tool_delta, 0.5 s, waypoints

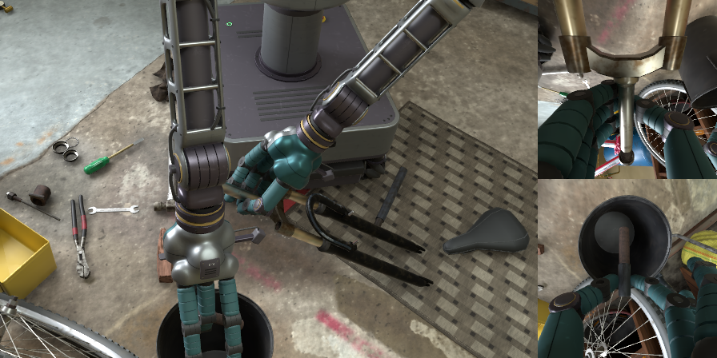R -67 1046 536, -2 97 -26, 32 -24 -92, 17, tips 0 -30 231, 37 124 232, 0 16 234, -37 124 233. L 20 1098 854, -56 81 -14, 9 -11 -99, 0, tips 0 13 231, 37 -2 233, 0 -10 234, -37 -6 233. Camera 1402, 5 76 65, 100 -7 0

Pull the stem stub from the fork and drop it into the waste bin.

R500505509498500501486t500518494i500501499m500473487 L499500497500500500501t500485493i500509496m500511496r500508496
